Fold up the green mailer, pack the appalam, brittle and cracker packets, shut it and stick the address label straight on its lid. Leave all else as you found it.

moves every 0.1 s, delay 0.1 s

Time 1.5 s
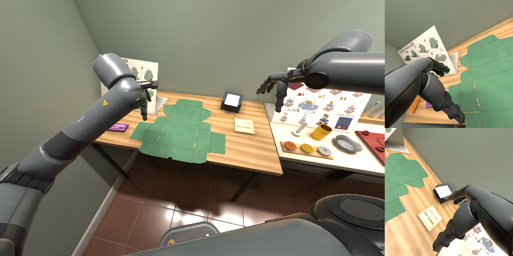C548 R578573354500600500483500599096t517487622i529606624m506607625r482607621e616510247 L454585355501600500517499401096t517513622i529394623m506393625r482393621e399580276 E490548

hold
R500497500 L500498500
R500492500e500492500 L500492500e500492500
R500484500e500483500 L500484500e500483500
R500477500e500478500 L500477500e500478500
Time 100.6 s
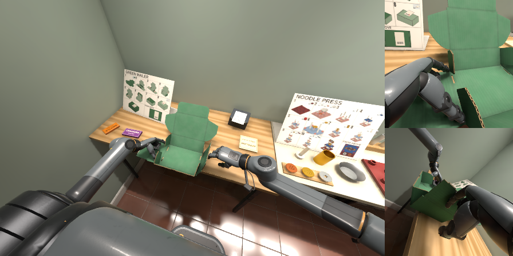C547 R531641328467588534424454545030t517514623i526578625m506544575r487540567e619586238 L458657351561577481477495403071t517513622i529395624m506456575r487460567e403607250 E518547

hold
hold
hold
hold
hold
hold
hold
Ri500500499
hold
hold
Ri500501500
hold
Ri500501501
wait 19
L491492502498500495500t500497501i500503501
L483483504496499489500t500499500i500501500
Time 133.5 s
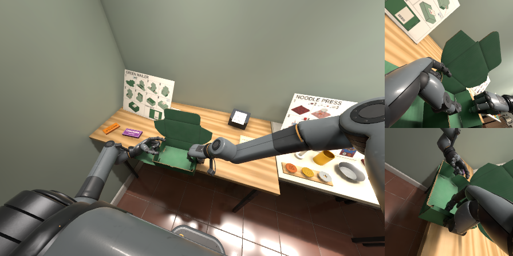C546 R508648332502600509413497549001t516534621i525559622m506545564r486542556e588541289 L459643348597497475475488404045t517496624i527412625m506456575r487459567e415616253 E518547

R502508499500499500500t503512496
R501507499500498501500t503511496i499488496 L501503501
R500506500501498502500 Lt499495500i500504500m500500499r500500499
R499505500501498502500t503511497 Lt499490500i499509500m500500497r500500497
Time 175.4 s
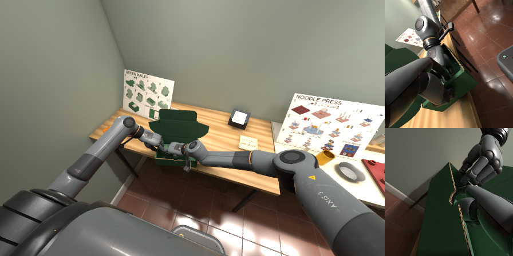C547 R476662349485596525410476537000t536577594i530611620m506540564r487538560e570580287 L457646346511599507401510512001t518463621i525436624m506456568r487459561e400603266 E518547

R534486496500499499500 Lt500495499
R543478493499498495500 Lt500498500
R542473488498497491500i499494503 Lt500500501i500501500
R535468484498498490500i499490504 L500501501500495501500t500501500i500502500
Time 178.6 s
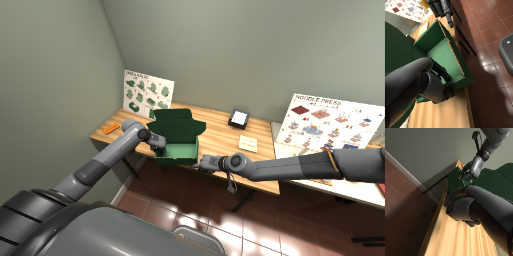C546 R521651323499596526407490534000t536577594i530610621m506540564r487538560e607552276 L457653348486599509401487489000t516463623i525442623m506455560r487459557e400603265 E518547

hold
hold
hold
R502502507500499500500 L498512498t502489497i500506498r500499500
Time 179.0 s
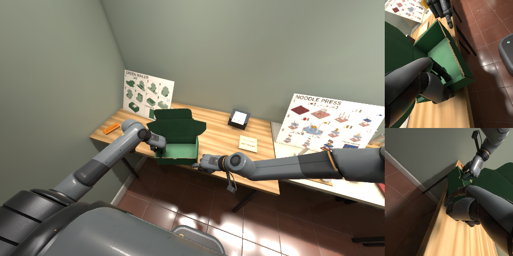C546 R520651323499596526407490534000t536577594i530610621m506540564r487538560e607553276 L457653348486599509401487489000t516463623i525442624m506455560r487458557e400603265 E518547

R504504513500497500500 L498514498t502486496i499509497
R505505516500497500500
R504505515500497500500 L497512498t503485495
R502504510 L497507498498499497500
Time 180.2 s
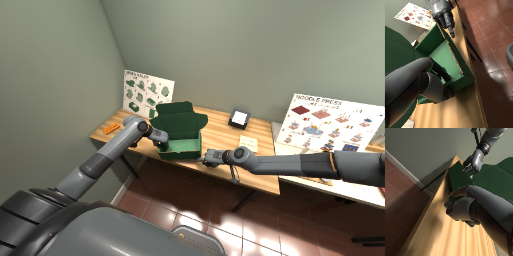C547 R528653332500596527408490537000t536577594i530610621m506540564r487538560e609556273 L463650355497600508400498493000t516464624i524443624m506454562r486457557e403604270 E518547

R517500512500509500500 L526499532500509500500
R517500512500509500500 L526499531501509500500
R516500512500509500500 L525499529501508499500
R514500510500507500500 L521500525500507499500
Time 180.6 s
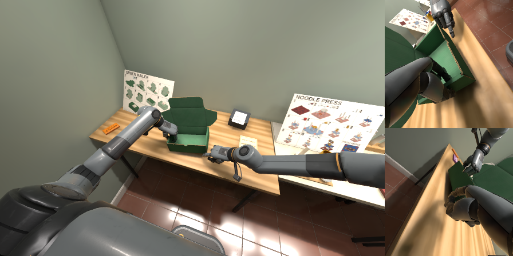C547 R535653337503596526414490549000t536577594i530610621m506540564r487538560e610556271 L474650368498600509400498507000t516464624i524443624m506454562r486457557e413603287 E518547

R510500508500506500500 L517499521500505500500
R505500504 L510499511501503500500
R502500501 L503499503
Lt501485495i499509496
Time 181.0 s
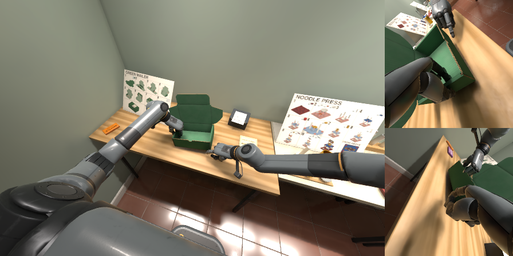C547 R539653340505597526417489555000t536577594i530610621m506540564r487538560e611555271 L480650375499600509401498514000t516464624i524443624m506454562r486457557e421601297 E518547

hold
hold
hold
R500500499
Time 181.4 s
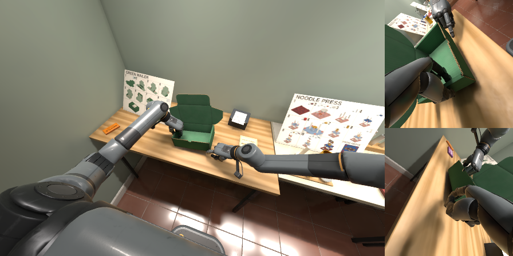C547 R539653340505596526417489555000t536577594i530610621m506540564r487538560e611555271 L480650376499600509401498514000t516464624i524443624m506454562r486457557e421601297 E518547

R500500498 L499499499
hold
L500500499
hold
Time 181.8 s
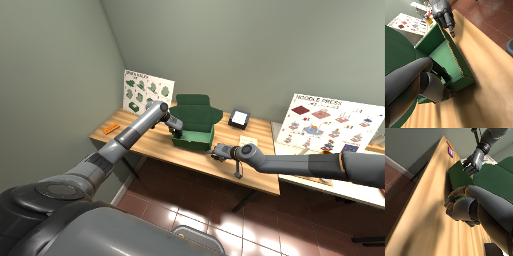C547 R539653339505596526417489555000t536577594i530610621m506540564r487538560e611555271 L480650375499600509401498513000t516464624i524443624m506454562r486457557e421601297 E518547

hold
R501488492499502500500 Lt501492498i500504499m500500501
R503477484497504500500e503465499 Lt499500500i500501500
R510473483495508501500e503459496 Lt500501500i500499500
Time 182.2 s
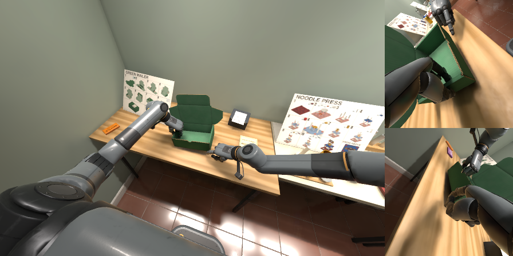C547 R539650337505597525418490557000t536577594i530610621m506540564r487538560e611553270 L480650375499600509401498513000t516465624i524443624m506454562r486457557e421601297 E518547

R516476486493511501500 Lt500501500i500498500
R520478488492513502500 L500496500t500501500i500497500
R521478490491513502500 L500493500t500503500i500497500
R521478489491512501500 L500492500t501507499i501494500m500501504r500502504
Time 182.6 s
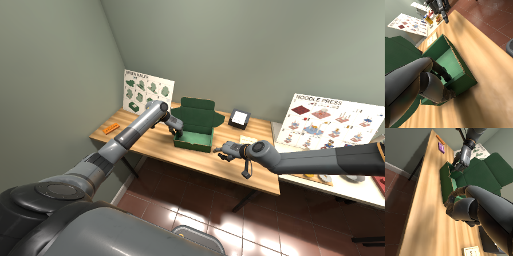C547 R546640331506599514429494571000t536577594i530610621m506540564r487538560e613536267 L480649375499600509401498513003t515467624i525440624m506454563r486457557e421601297 E518547

R519479490492511501500 L500491499i500496500m500500506r500502506
R511487494495508500500 L499480495t501503500i500498501m500500506r500502507
L496470492499499500500i500499501m500500506r500501505
R500500499 L492475495496493499500m500501505r500500503
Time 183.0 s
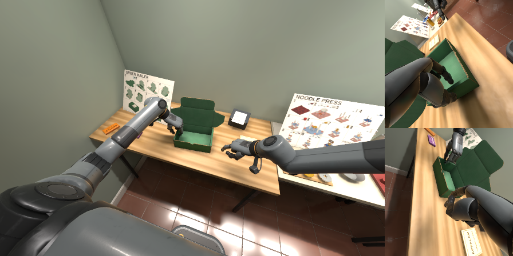C547 R553632327505600504440500580000t536577594i530610621m506540564r487538560e612523263 L480642374499600509401498513011t517473624i525435625m506455569r487460564e419600297 E518547

L488485501492487498500m500501504r500500502
L486491504490484497500
L485492505491483498500
L485492504491484498500m500500501
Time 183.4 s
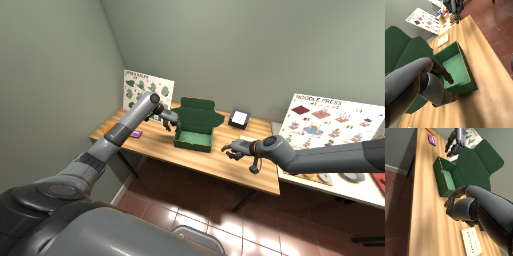C547 R553633327506600504440500580000t536577594i530610621m506540564r487538560e612523263 L474635374501600498400501494010t517472624i525435625m506456574r487460566e416599296 E518547

L485491503491484498500
L485491503491484498500
L485491503491484498500
L486492503491484498500
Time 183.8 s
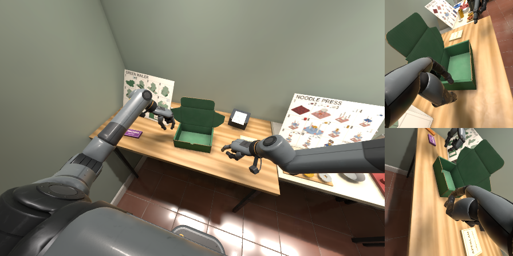C547 R553633327506600504440500580000t536577594i530610621m506540564r487538560e612523263 L468631375506599485405502470010t517472624i525435625m506456575r487460566e414598295 E518547

L487493503492485498500
R500500500 L492496502495491499500
hold
L500499500
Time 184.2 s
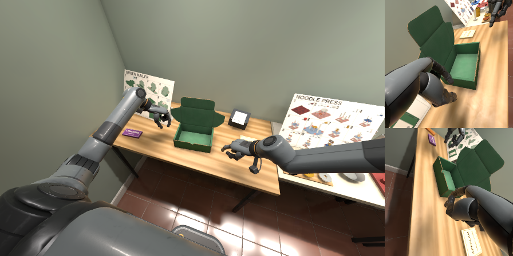C547 R553633327506600504440500580000t536577594i530610621m506540564r487538560e612523263 L464629376512597477411500454010t517472624i525435625m506456575r487460566e412598294 E518547

hold
hold
L500500500
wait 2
Re499500498 Le500505501
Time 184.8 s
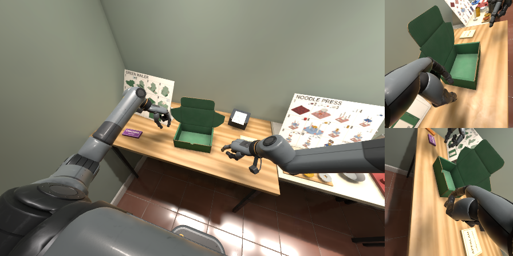C547 R553633327506600504440500580000t536577594i530610621m506540564r487538560e612523263 L464629376512597477411500454010t517472624i525435625m506456575r487460566e412598294 E518547

R500499500 L500499500
Re498500496 Le499508502
Re498500496 Le499509502
Re497501495 Le499510502
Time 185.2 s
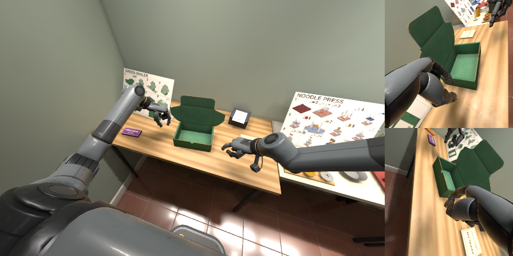C547 R553629327506600504440500580000t536577594i530610621m506540564r487538560e611519263 L464625376512597477411500454010t517472624i525435625m506456575r487460566e412596295 E518547

Re496500495 Le498509503
Re496501495 Le498511503
Re495501494 Le499511503
R500500500e495501494 Le499511503
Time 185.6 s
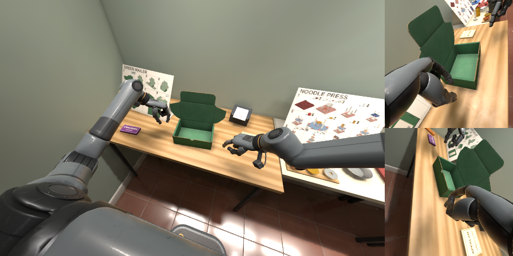C547 R552622327506600504440500580000t536577594i530610621m506540564r487538560e610513260 L464618376512597477411500454010t517472624i525435625m506456575r487460566e411595296 E518547

R501500500e495501494 Le499511504
Re496503492 Le499511504
Re499505491 Le499511504
Re499506491 Le499511504
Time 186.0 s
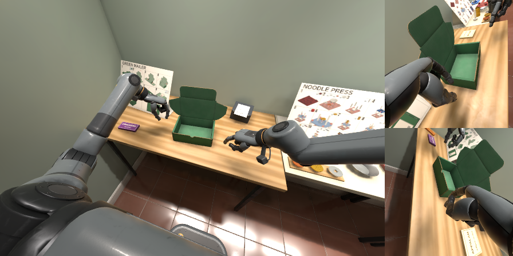C547 R553616327505600504440500580000t536577594i530610621m506540564r487538560e608508257 L464612376511597477411500454010t517472624i525435625m506456575r487460566e411592297 E518547

Re499506492 Le499510503
Re499505493 Le499509503
R500500500e499504494 L500500500e499507502
R500501500e499504495 Le500506502
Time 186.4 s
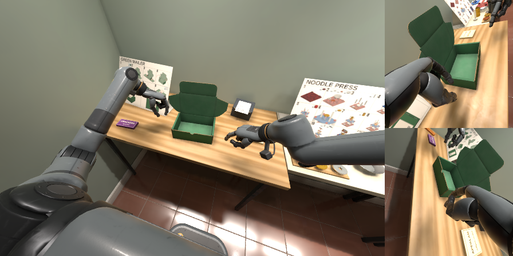C547 R553609327505600504440500580000t536577594i530610621m506540564r487538560e608504253 L464606376511597477411500454010t517472624i525435625m506456575r487460566e410591299 E518547

Re499503497
L501501500
hold
hold
hold
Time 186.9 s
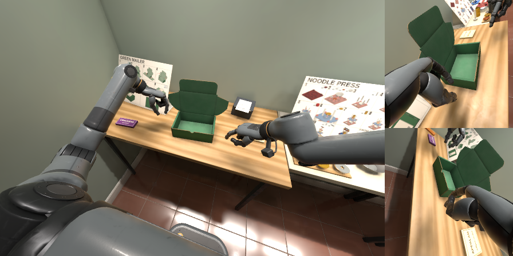C547 R553608327505600504440500580000t536577594i530610621m506540564r487538560e608503252 L464604376511597477411500454010t517472624i525435625m506456575r487460566e410591300 E518547

Re502503498
Re506508496
Re511512495
Re514515495
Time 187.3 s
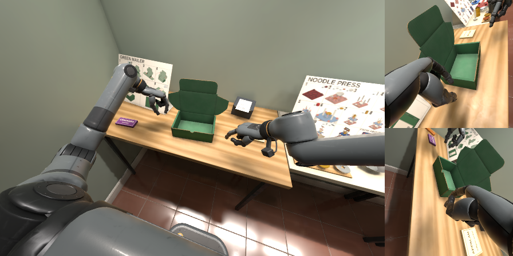C547 R553607327505600504440500580000t536577594i530610621m506540564r487538560e609504251 L464604376511597477411500454010t517472624i525435625m506456575r487460566e411590300 E518547

Re515518494
Re516522494
Re517525493
Re516526493
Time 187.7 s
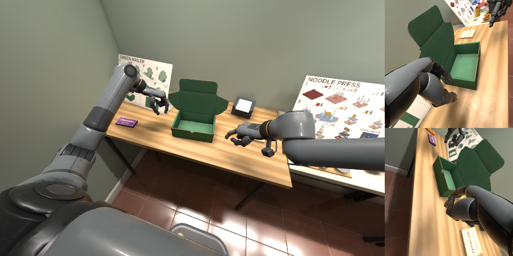C547 R553607327506600504440500580000t536577594i530610621m506540564r487538560e615512249 L464604376511597477411500454010t517472624i525435625m506456575r487460566e410590300 E518547

Re515527493
R499499500e514528494
Re512527495
hold
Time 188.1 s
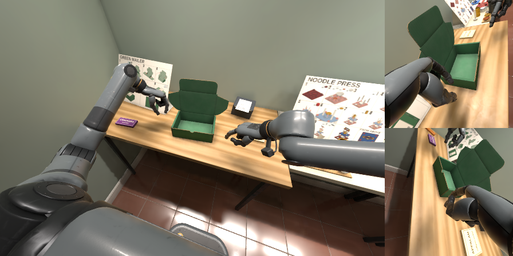C547 R552607327506600504440500580000t536577594i530610621m506540564r487538560e621524246 L464604376511597477411500454010t517472624i525435625m506456575r487460566e410590300 E518547

hold
R500500500
R500500500
hold
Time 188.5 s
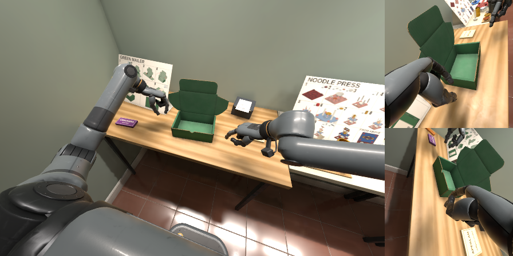C547 R553608327506600504440500580000t536577594i530610621m506540564r487538560e623528245 L464604376511597477411500454010t517472624i525435625m506456575r487460566e410590300 E518547

Rt500499501
Rt499488513i500504498m500500508r500500502
Rt495452531i501511493m500513533r500502521
Rt488415525i502513491m500548549r499528549
Rt483405499i502514490m500583533r494577546
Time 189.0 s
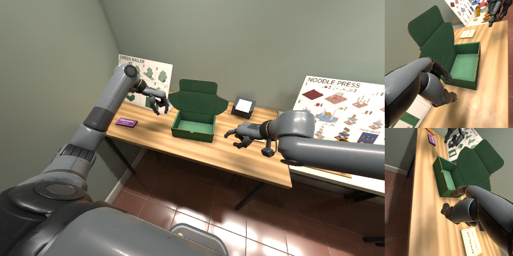C547 R553608327506600504440500580039t531532625i531620614m506554601r487541586e623528245 L464604376511597477411500454010t517472624i525435625m506456575r487460566e410590300 E518547

Rt486434483i501510492m500577507r493583522
Rt493469484m500544491r495557496
Rt497488491r498521492
Rt499495495r499511493
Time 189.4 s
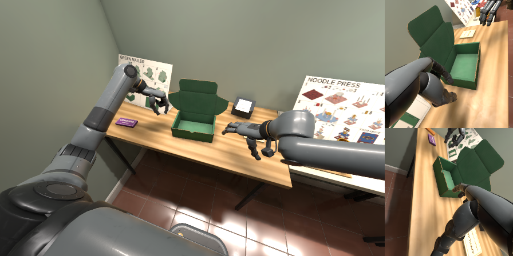C547 R553608327506600504440500580096t518466609i532629607m506630608r480623608e623528245 L464604376511597477411500454010t517472624i525435625m506456575r487460566e410590300 E518547

Rm500501499
R504501504500502500500t500500499i500499500r500503499
R514504516500508502500t500503503i500498502m500499501
R522507527500514503500t500501500i500501500m500500501
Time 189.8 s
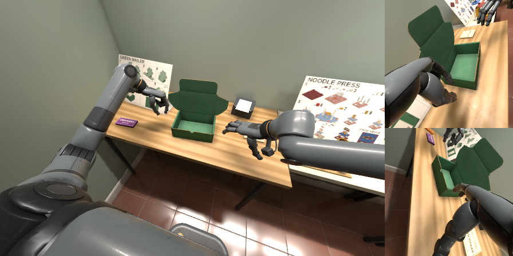C546 R555608330505600504444500583096t517465607i532629607m506631607r480629605e623528246 L464604376511597477411500454010t517472624i525435625m506456575r487460566e411590300 E518547

R526508531500516503500i500500501m500499502 L500500500
R527508531500517503500t500499499m500499501
R527507531500517503500
R527507531500517503500i500499500
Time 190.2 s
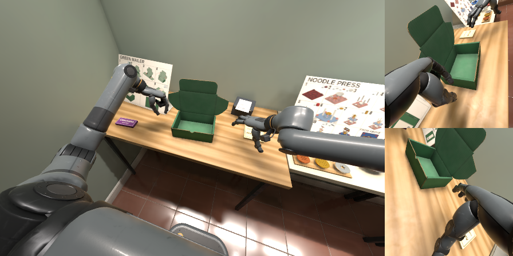C547 R565611342501600502463498593096t517465608i532629608m506630609r480629606e623532249 L464604376511597477411500454010t517472624i525435625m506456575r487460566e410590300 E518547

R527508531500517503500
R527508532501517503500
R527507532501516502500
R527508530500516502500e493509516
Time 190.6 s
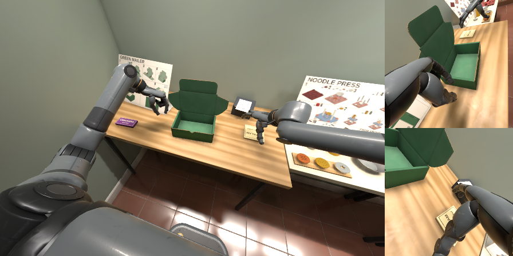C547 R578615357497600502491498600096t517465607i532628608m506629609r480629606e621538255 L464604376511597477411500454010t517472624i525435625m506456575r487460566e410590300 E518547

R526507530500516503500e492507516
R521506525501514502500e493509514
R512503514501508501500e496506508
hold
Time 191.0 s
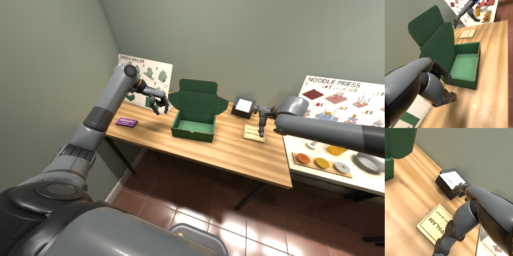C547 R587618367494600503510498600096t517464607i532628608m506629609r480629606e619540260 L464604376511597477411500454010t517472624i525435625m506456575r487460566e410590300 E518547

hold
hold
hold
R501517502t500501500
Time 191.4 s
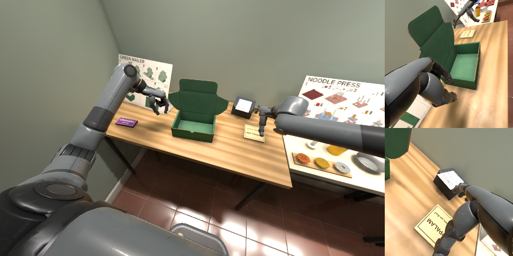C547 R587617367494600503510497599096t517464607i532628608m506629609r480629606e618540261 L464604376511597477411500454010t517472624i525435625m506456575r487460566e410590300 E518547

R502532502i500500501
R502533502
R501524501
R500520500
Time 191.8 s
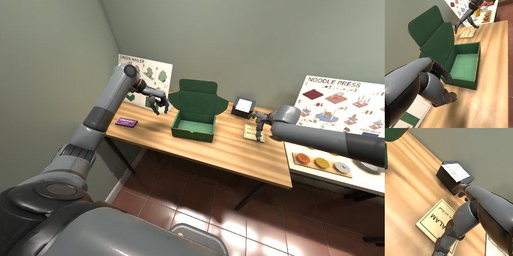C547 R588629368494600503510498599096t517467609i532628609m506629609r480629606e617547263 L464604376511597477411500454010t517472624i525435625m506456575r487460566e410590300 E518547

R500519499
R500518500
R500516500e497507504
R500510500e498503502
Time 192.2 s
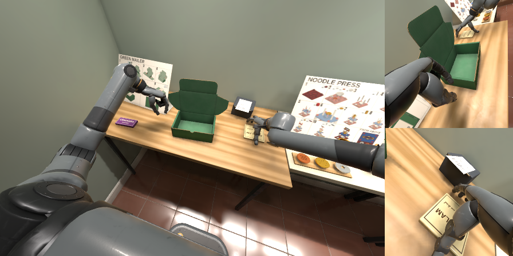C547 R588638368494600503510497599096t517466608i532628609m506629609r480629606e616553265 L464604376511597477411500454010t517472624i525435625m506456575r487460566e410590300 E518547

hold
hold
Rt499500500i499495504m500497503r500497503
Ri499489508m500492507r501491507
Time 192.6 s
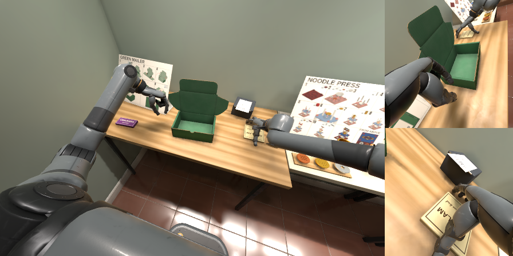C547 R588638368494600503510498599096t517465608i532628609m506629609r480629606e616553265 L464604376511597477411500454010t517472624i525435625m506456575r487460566e411590300 E518547

Ri498486510m500488509r501487510
Ri498487508m500486509r501487509
Ri498486508m500484509r501487508
Ri499487507m500484509r501486506
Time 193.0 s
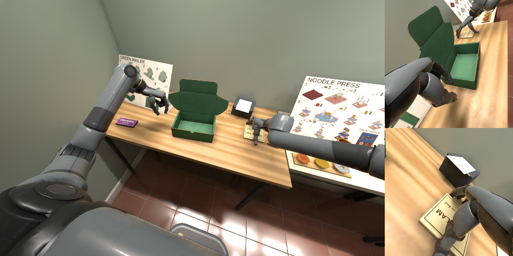C546 R588637369495600505510495599096t517465608i530614619m506623616r481617616e616553265 L464604376512597477411500454010t517472624i525435625m506456575r487460566e411591300 E518547

Ri499487505m500484507r501485504
Ri500496502m500482506r501487503
Rm500482504
Rt500504503i500497501m500494501r500497501
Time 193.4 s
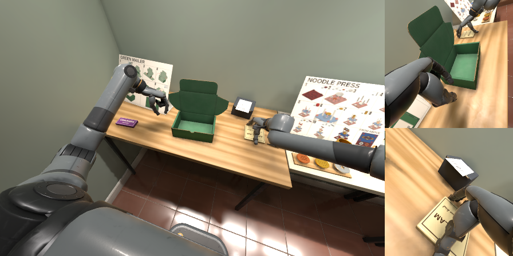C546 R588636370495600507510493599096t517465608i529605624m506616622r482605620e617554265 L464604376512597477411500454010t517472624i525435625m506456575r487460566e411590300 E518547

Rt500505504i500496502
R500511495m500495501r500497501 L501500501
R501510496t500505503i500495502m500493502r500495501
R501509496t500505503i500494502m500492503r501494501
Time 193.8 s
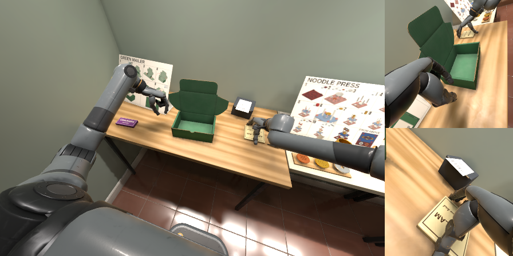C546 R588636370495600507510493599096t516468610i529604624m506615621r482606620e617554265 L464604376512597477411500454010t517472624i525435625m506456575r487460566e411591300 E518547

R501508496
R501508496
R501507496
R501506496r500497501
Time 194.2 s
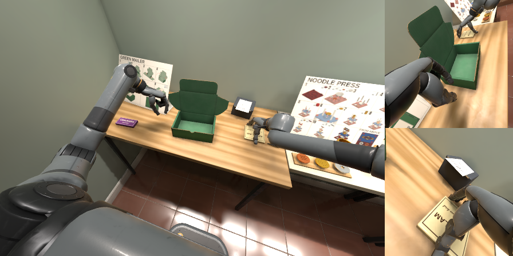C546 R588635369495600506510494599096t517470611i529604624m506615622r482604620e617553264 L464604376512597477411500454010t517472624i525435625m506456575r487460566e411590300 E518547

hold
R501505497t500502501
hold
R500505497
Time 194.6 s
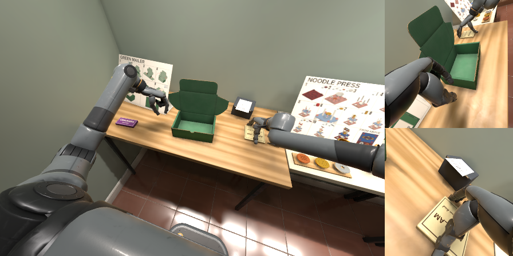C546 R588635369495600506510495599096t517470611i529602625m506614622r482602620e617552264 L464604376511597477411500454010t517472624i525435625m506456575r487460566e411590300 E518547

R500504497
hold
R501504497
hold
Ri500497501
Rr500498500
R500503498
R500500498
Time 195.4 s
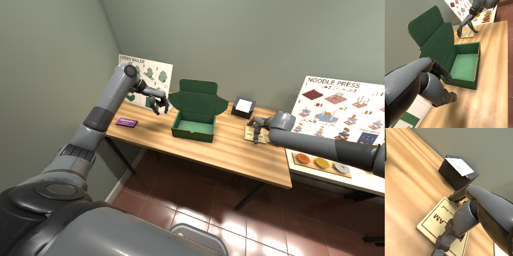C547 R588635369494600505510496599096t517471611i529601625m506613623r483601621e617552264 L464604376511597477411500454010t517472624i525435625m506456575r487460566e411590300 E518547

R500495497i500497501
R500486498t499502502
R500476500t500502501i500498500m500498500
R500464500t500503501i500498500
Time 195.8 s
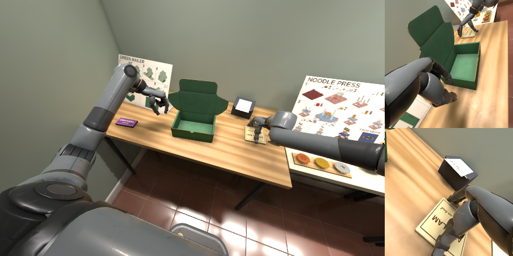C547 R588632368494600504510497599096t517472613i528599626m506608624r483600621e617550263 L464604376511597477411500454010t517472624i525435625m506456575r487460566e410590300 E518547

R500458500t500503501i500498500m500498500e502473494
R500471500t500497501i500503499m500497501
Rt500505504m500494501
R501500500t501507504
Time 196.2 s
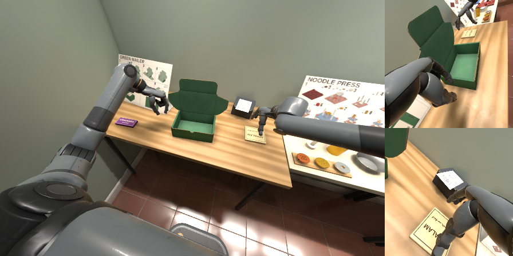C547 R588617368494600504510497599096t516474614i528597626m506605624r483600621e618540262 L464604376511597477411500454010t517472624i525435625m506456575r487460566e411590300 E518547

Rt501508504
hold
Rt500502501
hold
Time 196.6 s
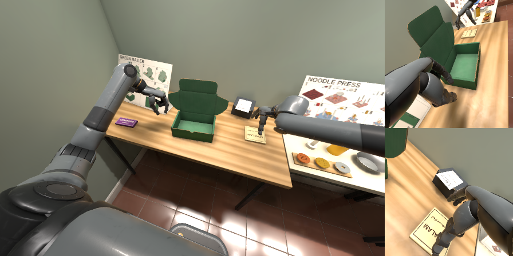C547 R588617368494600503510497599096t517482619i528600625m506601625r483600621e618540261 L464604376511597477411500454010t517472624i525435625m506456575r487460566e410590300 E518547

hold
hold
Rt499493497i500498500m500499500
Rt499496499i500495501m500497500
Rt500493497i500501500m500499500
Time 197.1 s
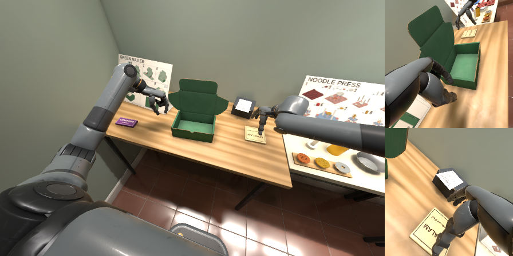C547 R588617368494600503510497599096t517479618i528598625m506600625r483600621e618540261 L464604376511597477411500454010t517472624i525435625m506456575r487460566e410590300 E518547

Rt500503501m500501500
Rt500506502
hold
hold
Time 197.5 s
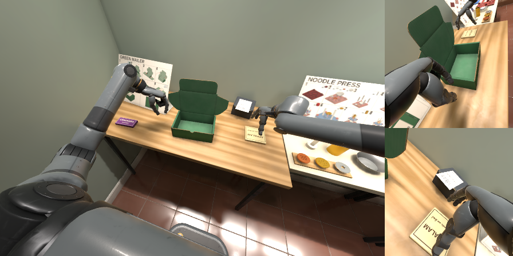C547 R588617368494600503510497599096t517481619i528600625m506600625r483600621e618540261 L464604376511597477411500454010t517472624i525435625m506456575r487460566e410590300 E518547

hold
Rt500493497i500499500m500499500
Rt500495498i500496501m500497500
Rt500502501i500492501m500495500
Rt500493497i500502500m500501500
